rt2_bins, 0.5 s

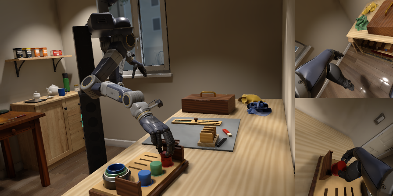R 74 -718 79, 6 -19 -98, 30 -93 20, 32, tips 15 23 124, 24 71 125, 5 70 125, -11 43 56, -22 42 51. L 305 334 265, 0 0 -100, -97 -25 0, 96, tips 15 12 123, 21 -106 124, 4 -106 125, -13 -107 122, -28 -104 102. Base. Camera -220 -1501 432, 29 94 -18, 95 -31 -9

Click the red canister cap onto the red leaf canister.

0 128 125 124 161 140 129 208 128 128 128 128 128 128 128 128 128 128 128 128 128 128 128 128 128 128 128 128 128 0 128 128 128 128 128 128 128 128 128 128 128 128 128 128 128 128 128 128
